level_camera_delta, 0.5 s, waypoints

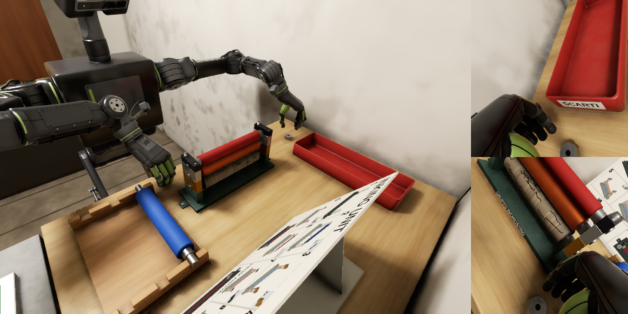R -209 461 517, 0 100 0, 93 0 -37, 36, tips 15 21 124, 21 72 126, 4 72 125, -12 73 122, -27 75 109. L 230 438 806, -1 100 1, -99 -1 14, 37, tips 15 -21 124, 21 -73 125, 4 -73 125, -12 -73 122, -28 -76 109. Base. Camera 1321, 2 60 80, 100 -3 0

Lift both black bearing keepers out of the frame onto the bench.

R504409499500521500516t500492500i500508500m500508500r500507500l500508500 L455419443501520500512t500506500i500494500m500494500r500493500l500494500 B500500500
